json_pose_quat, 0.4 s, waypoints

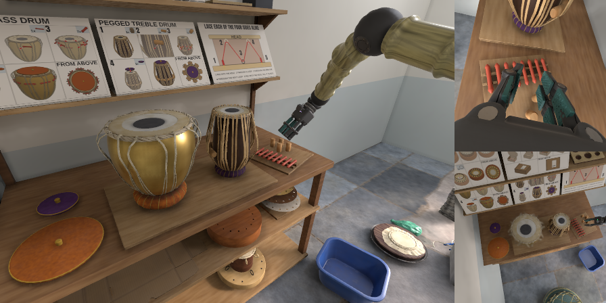R 892 -524 145, 34 57 -75, 90 -42 9, 38. Base. Camera 347 424 581, 63 -62 -46, -70 -72 1
{"arm": {"position": [0.892, -0.524, 0.145], "rotation": [0.157, -0.779, -0.516, -0.320], "gripper": 0.038}, "base": [0.000, 0.000, 0.000]}

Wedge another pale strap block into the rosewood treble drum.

{"arm": {"position": [0.903, -0.615, 0.120], "rotation": [0.076, -0.783, -0.608, -0.105]}}
